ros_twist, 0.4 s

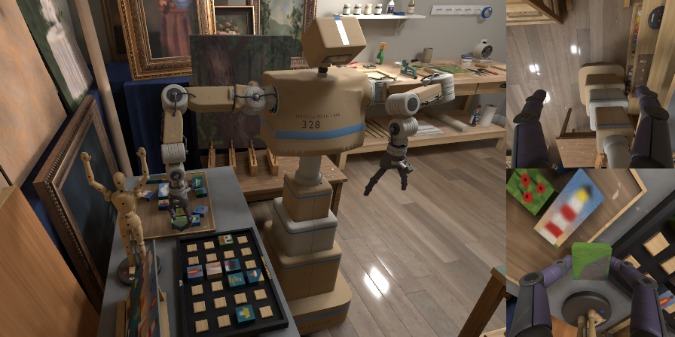R 160 -603 821, 0 -1 -100, 75 66 -1, 45, tips 0 -31 146, 0 31 147. L 396 104 1023, 0 0 -100, 0 -100 0, 126, tips 0 75 146, 0 -74 147. Base. Camera 1184 -592 1648, -83 23 -50, 25 97 2

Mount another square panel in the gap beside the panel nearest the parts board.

right_twist: {linear: {x: 0.185, y: 0.194, z: -0.009}, angular: {x: -0.02, y: 0.00, z: 1.02}}
right_gripper: {position: 0.030}
right_thumb: {thumb_x: 0.000, thumb_y: 0.000, thumb_z: 0.000}
right_index: {index_x: 0.000, index_y: 0.000, index_z: 0.000}
left_twist: {linear: {x: 0.000, y: 0.000, z: 0.000}, angular: {x: 0.00, y: 0.00, z: 0.00}}
left_gripper: {position: 0.126}
left_thumb: {thumb_x: 0.000, thumb_y: 0.000, thumb_z: 0.000}
left_index: {index_x: 0.000, index_y: 0.000, index_z: 0.000}
cmd_vel: {linear: {x: 0.000, y: 0.000}, angular: {z: 0.000}}
